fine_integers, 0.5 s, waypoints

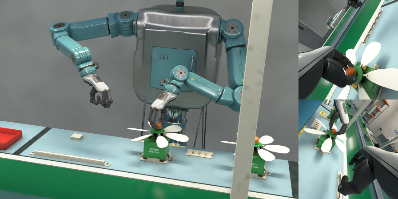R 406 -238 203, 1 0 -100, 47 88 0, 22, tips 16 21 107, 17 73 107, 7 43 74. L 370 -3 147, 1 1 -100, -90 44 0, 21, tips 16 -29 124, 23 -65 125, 6 -66 124. Base. Camera 2046 339 810, -93 -21 -31, -24 97 5
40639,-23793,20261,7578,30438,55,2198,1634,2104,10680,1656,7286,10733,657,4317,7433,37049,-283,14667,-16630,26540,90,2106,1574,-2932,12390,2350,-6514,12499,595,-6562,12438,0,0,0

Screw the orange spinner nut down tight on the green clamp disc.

40668,-23816,20248,7578,30441,53,2231,1631,2114,10678,1649,7292,10727,658,4319,7445,37155,-210,14633,-820,31406,-4,537,1674,-4232,11990,2249,-5714,12299,595,-5862,12238,-1,-3,-1
